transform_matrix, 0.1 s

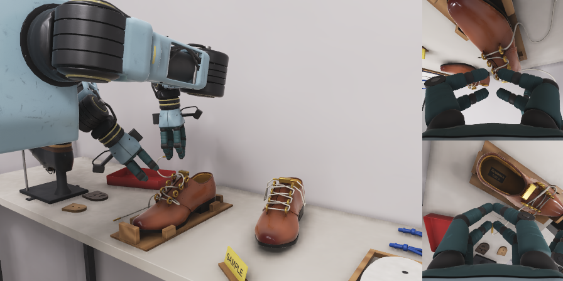R 516 38 165, 7 -4 -100, -87 -50 -4, 0, tips 19 -6 131, 19 7 131, -19 8 131, -19 -9 131. L 375 -19 142, 57 -31 -76, 51 86 3, 12, tips 19 14 109, 19 -14 109, -19 -14 109, -19 14 109. Base. Camera -231 -683 396, 77 61 -18, 62 -79 -2
right matrix: 0.495 -0.866 0.069 0.516 -0.866 -0.499 -0.038 0.038 0.068 -0.041 -0.997 0.165; gripper: 0.000; thumb: 0.019 -0.006 0.131; index: 0.019 0.007 0.131; middle: -0.019 0.008 0.131; ring: -0.019 -0.009 0.131
left matrix: -0.639 0.512 0.574 0.375 0.407 0.859 -0.312 -0.019 -0.653 0.035 -0.757 0.142; gripper: 0.012; thumb: 0.019 0.014 0.109; index: 0.019 -0.014 0.109; middle: -0.019 -0.014 0.109; ring: -0.019 0.014 0.109
base: 0.000 0.000 0.000

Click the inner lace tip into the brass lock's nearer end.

right matrix: 0.238 -0.970 0.055 0.498 -0.969 -0.241 -0.056 0.005 0.068 -0.040 -0.997 0.159; thumb: 0.019 -0.004 0.130; index: 0.019 0.004 0.129; middle: -0.019 0.003 0.129; ring: -0.019 -0.003 0.129
left matrix: -0.378 0.738 0.559 0.378 0.751 0.597 -0.280 0.020 -0.541 0.314 -0.780 0.147; ring: -0.019 0.015 0.109
